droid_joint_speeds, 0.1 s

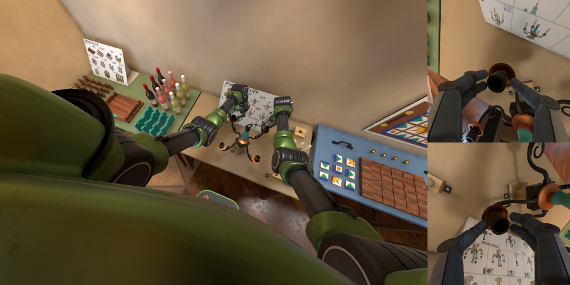R joints -10 38 47 -21 -74 -115, 676 -115 1012, -18 23 -96, -60 75 29, 37, tips 0 -28 145, 12 27 147, -12 27 147. L joints -10 38 47 21 -75 114, 673 113 1011, -9 28 -96, 29 -91 -29, 38, tips 0 28 146, 12 -27 147, -12 -27 146. Torso joints 844. Base. Camera 92 23 1827, 39 16 -91, 38 -92 0

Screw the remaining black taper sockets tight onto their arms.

[0.00, 0.00, 0.00, 0.00, 0.00, 0.00, 0.72, 0.000, 0.025, 0.000, 0.000, -0.031, 0.000, 0.000, -0.033, 0.001, 0.00, 0.00, 0.00, 0.00, 0.00, 0.00, 0.71, 0.000, -0.025, 0.000, 0.000, 0.031, 0.000, 0.000, 0.020, 0.000, 0.000, 0.000, 0.000, 0.00]
